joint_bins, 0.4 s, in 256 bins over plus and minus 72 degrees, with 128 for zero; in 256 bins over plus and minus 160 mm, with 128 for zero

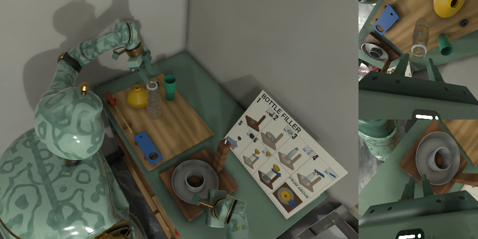R joints 109 66 -113 126 -95 63 -109, 394 -193 915, -2 46 -89, 59 72 36, 20. L joints 71 67 -33 112 139 -126 38, 468 331 1072, 23 -27 -93, 74 67 -1, 46. Torso joints 281. Base. Camera 132 -391 1845, 34 49 -80, 84 -54 2

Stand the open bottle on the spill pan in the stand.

128 128 128 128 128 128 128 46 120 126 129 129 119 134 124 107 128 128 128 128
